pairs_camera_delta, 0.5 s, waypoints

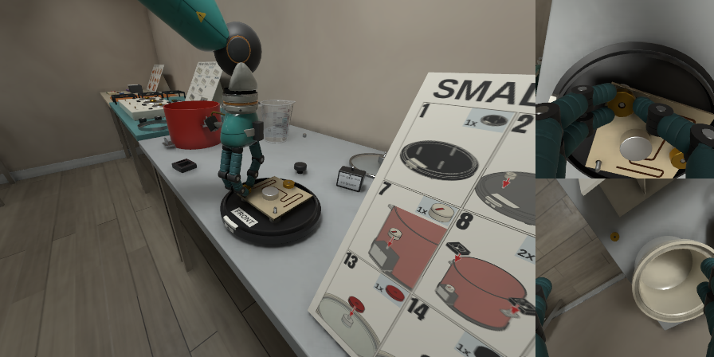R 499 -4 -49, 0 88 48, -16 -47 87, 126, tips 0 -75 146, 12 74 147, -12 74 147. L -46 12 428, 0 88 48, 54 -40 74, 14, tips 0 16 144, 12 -15 146, -12 -16 146. Base. Head 36 29. Camera 273, 0 -88 -48

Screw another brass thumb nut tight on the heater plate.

R: position x=+0 y=+0 z=+0 | L: position x=+3 y=+1 z=-3 rotation rx=-0.4 ry=+59.8 rz=+32.4 grip=-14 thumb thumb_x=+0 thumb_y=-10 thumb_z=-4 index index_x=+0 index_y=+8 index_z=-3 middle middle_x=+0 middle_y=+10 middle_z=-4 | base forward=+0 left=+0 turn_left=+0.0 | head pan=-0.1 tilt=+0.0
